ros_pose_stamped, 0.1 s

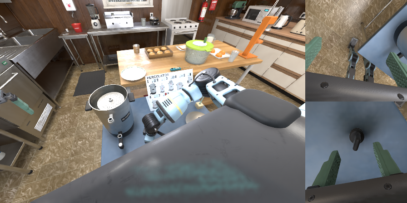R 316 -144 89, 2 -1 -100, -75 66 -2, 56. L 485 331 411, -1 0 -100, 31 -95 0, 110. Base. Head -27 47. Camera 86 -36 719, 60 -30 -74, -45 -89 0
right_pose: {position: {x: 0.3159, y: -0.1444, z: 0.0886}, orientation: {x: -0.414, y: 0.910, z: -0.007, w: 0.005}}
right_gripper: {position: 0.0560}
left_pose: {position: {x: 0.4853, y: 0.3314, z: 0.4110}, orientation: {x: 0.988, y: 0.154, z: -0.007, w: 0.001}}
left_gripper: {position: 0.1100}
base: {forward: 0.0000, left: 0.0000, turn_left: 0.000}
head: {pan: -0.467, tilt: 0.828}

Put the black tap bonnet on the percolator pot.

right_pose: {position: {x: 0.3146, y: -0.1448, z: 0.0846}, orientation: {x: -0.414, y: 0.910, z: -0.007, w: 0.005}}
left_pose: {position: {x: 0.4854, y: 0.3314, z: 0.4108}, orientation: {x: 0.988, y: 0.155, z: -0.007, w: 0.001}}
base: {forward: 0.0000, left: -0.0001, turn_left: 0.000}
